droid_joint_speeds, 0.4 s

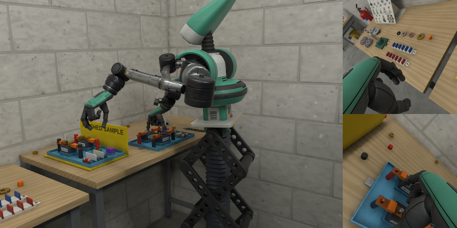R joints 99 4 -114 126 -122 96 -38, 284 39 90, -1 -2 -100, 96 -28 0, 72, tips 15 -12 123, 15 106 124, 6 44 74, -10 40 66, -21 39 60. L joints 108 120 -97 134 58 -81 59, 312 499 223, 0 0 -100, -71 -71 0, 36, tips 15 -21 125, 23 -72 126, 7 -72 126, -10 -40 66, -22 -39 59. Torso joints 325. Base. Camera -405 1478 502, 38 -90 -20, -92 -38 -3

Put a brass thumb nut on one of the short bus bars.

[0.19, 0.47, -0.09, 0.11, -0.08, -0.24, -0.31, 0.58, 0.000, 0.054, 0.004, 0.000, -0.054, 0.005, 0.000, 0.000, 0.000, 0.000, 0.000, 0.000, 0.000, 0.000, 0.000, 0.00, 0.00, 0.00, 0.00, 0.00, 0.00, 0.00, 0.63, 0.000, 0.000, 0.000, 0.000, 0.000, 0.000, 0.000, 0.000, 0.000, 0.000, 0.000, 0.000, 0.000, 0.000, 0.000, 0.000, 0.000, 0.000, 0.000]
